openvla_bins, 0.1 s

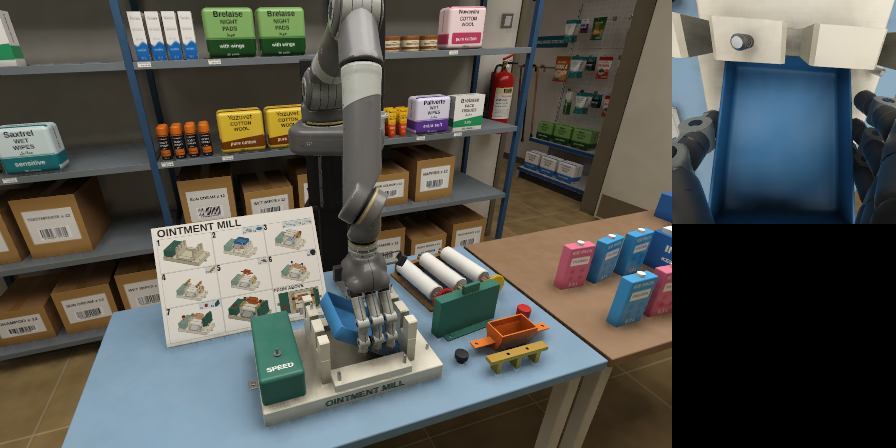R 62 217 833, 3 91 41, 30 38 -87, 125, tips 0 -73 176, 30 78 179, 0 75 178, -30 75 178. Base. Camera 664, -3 -90 -43

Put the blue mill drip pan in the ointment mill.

127 129 128 128 128 128 184 128 128 128 128 128 128 128 128 128 128 128 128 128 128 128
